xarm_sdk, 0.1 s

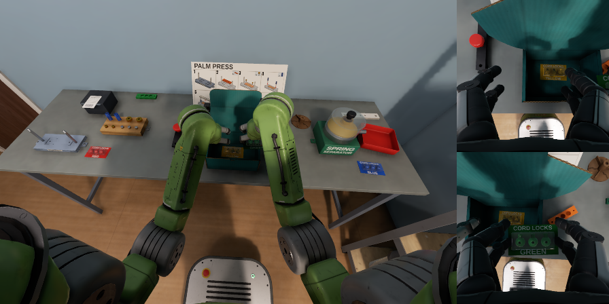R 549 -78 177, 48 2 -88, 6 -100 1, 72, tips 18 -44 147, 18 44 146, -18 44 147, -18 -45 146. L 552 90 161, 56 -2 -83, -3 -100 0, 104, tips 18 60 147, 18 -60 147, -18 -60 147, -18 60 147. Base. Head 3 54. Camera 105 4 692, 58 3 -81, 5 -100 0
right.set_servo_cartesian([549.2, -77.8, 176.8, 179.6, -28.4, 3.5])
right.set_gripper_position(487)
right.move_thumb(18.4, -44.0, 146.9)
right.move_index(18.4, 44.1, 146.5)
right.move_middle(-18.4, 44.5, 146.5)
right.move_ring(-18.4, -44.9, 146.3)
left.set_servo_cartesian([551.9, 90.3, 160.9, 179.9, -34.1, -1.6])
left.set_gripper_position(702)
left.move_thumb(18.4, 60.4, 146.9)
left.move_index(18.4, -59.8, 146.8)
left.move_middle(-18.4, -60.0, 146.6)
left.move_ring(-18.4, 60.2, 146.6)
base.move(0.0, 0.0, 0.0)
head.move(3.0, 54.4)

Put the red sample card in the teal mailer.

right.set_servo_cartesian([560.5, -25.1, 168.1, 180.1, -28.4, 0.2])
right.set_gripper_position(489)
right.move_thumb(18.4, -44.2, 146.9)
right.move_index(18.4, 44.4, 146.5)
right.move_middle(-18.4, 37.2, 146.1)
right.move_ring(-18.4, -35.8, 146.3)
left.set_servo_cartesian([549.0, 145.5, 159.1, 180.2, -33.9, -1.6])
left.set_gripper_position(705)
left.move_thumb(18.4, 60.5, 146.9)
left.move_index(18.4, -60.1, 146.8)
left.move_middle(-18.4, -60.1, 146.5)
left.move_ring(-18.4, 59.6, 146.5)
base.move(-0.1, 0.0, 0.0)
head.move(2.9, 54.4)
